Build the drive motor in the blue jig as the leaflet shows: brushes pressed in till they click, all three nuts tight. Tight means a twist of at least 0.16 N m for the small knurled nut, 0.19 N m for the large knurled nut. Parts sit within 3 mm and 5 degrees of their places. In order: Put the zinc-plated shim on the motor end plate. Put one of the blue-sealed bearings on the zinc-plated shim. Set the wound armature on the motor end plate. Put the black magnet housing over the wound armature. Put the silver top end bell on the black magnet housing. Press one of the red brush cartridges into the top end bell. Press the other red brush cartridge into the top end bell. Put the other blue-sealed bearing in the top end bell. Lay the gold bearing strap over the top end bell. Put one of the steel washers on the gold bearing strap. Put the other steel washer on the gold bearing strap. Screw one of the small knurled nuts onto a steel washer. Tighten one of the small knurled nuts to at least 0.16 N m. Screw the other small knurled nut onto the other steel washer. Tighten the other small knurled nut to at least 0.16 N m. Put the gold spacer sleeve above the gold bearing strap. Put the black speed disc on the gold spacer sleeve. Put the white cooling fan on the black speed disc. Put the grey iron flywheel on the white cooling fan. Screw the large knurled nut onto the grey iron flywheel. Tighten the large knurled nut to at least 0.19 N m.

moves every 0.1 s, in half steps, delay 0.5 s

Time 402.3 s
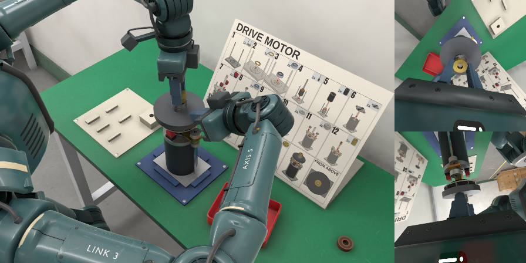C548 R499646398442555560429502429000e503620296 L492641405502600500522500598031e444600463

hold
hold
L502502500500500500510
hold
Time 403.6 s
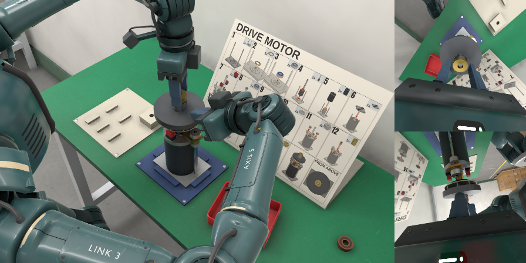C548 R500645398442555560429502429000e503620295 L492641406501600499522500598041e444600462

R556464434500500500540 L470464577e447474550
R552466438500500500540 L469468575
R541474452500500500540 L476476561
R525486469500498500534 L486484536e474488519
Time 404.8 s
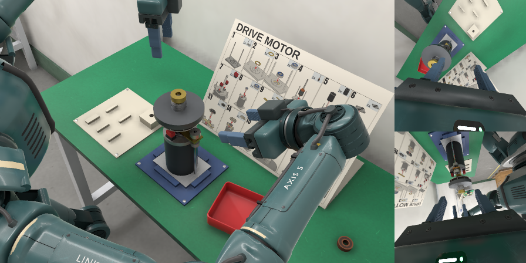C548 R519631376441555560430502429070e501615289 L483625429502600499522501597070e427591477

R500502502
hold
hold
hold
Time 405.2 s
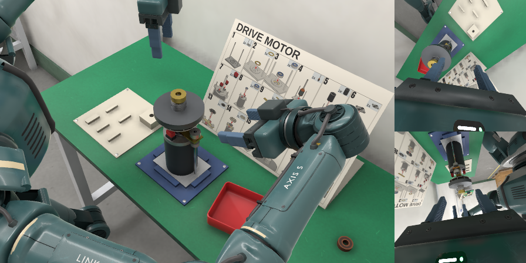C548 R519631376441555560430502429070e501616289 L483625429501600499522501597070e427591477

hold
hold
hold
hold
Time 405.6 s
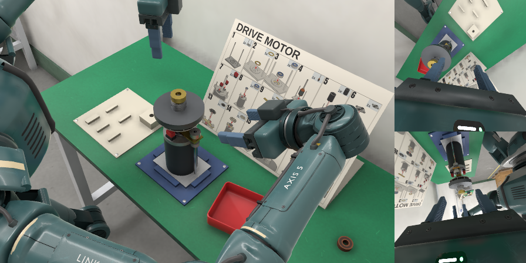C548 R519631376441555560430502429070e501616289 L483626429501600499522501597070e427591477

done
